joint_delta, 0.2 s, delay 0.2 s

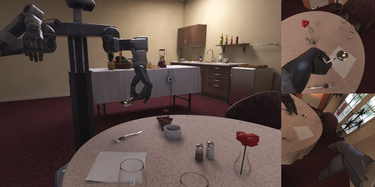R joints 54 86 -56 111 68 -100 47, 472 -219 398, 0 0 -100, 100 0 0, 96, tips 15 -12 123, 21 106 124, 4 106 125, -13 107 122, -28 104 102. L joints 15 88 -94 36 -90 58 -111, 733 117 236, -2 -56 -83, -77 -52 38, 0, tips 21 -49 120, 21 -57 123, 8 -33 95, -11 -44 110, -28 -83 109. Torso joints 605. Camera 1445 -150 409, -90 38 -20, 39 92 -1

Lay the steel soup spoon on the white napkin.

L441514466480450458424500t498491496i499515493m497490511r501508495l500500500
